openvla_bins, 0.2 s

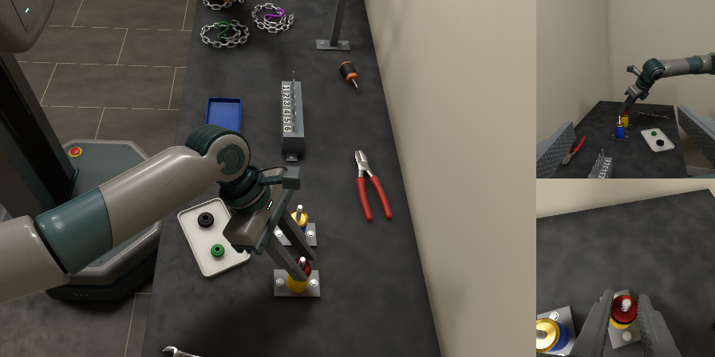R 57 142 733, 48 68 55, -42 73 -54, 30. L -49 -445 852, 19 87 -45, -96 7 -27, 128. Camera 766, 4 -58 -82

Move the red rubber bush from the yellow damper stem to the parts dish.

129 118 114 128 128 128 40 128 128 128 128 128 128 255
